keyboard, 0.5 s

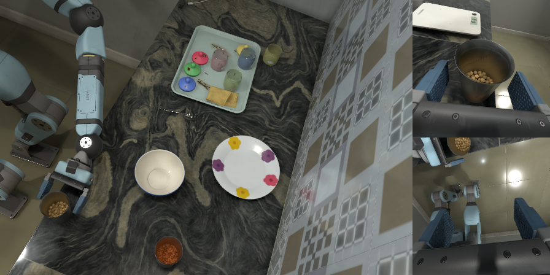R -352 700 284, 0 100 0, -34 0 -94, 94. L -241 984 320, -33 26 -91, -94 0 34, 94. Camera 1046, 14 86 49, 99 -16 0

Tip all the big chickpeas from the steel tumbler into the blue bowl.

L> a6 f10 s14
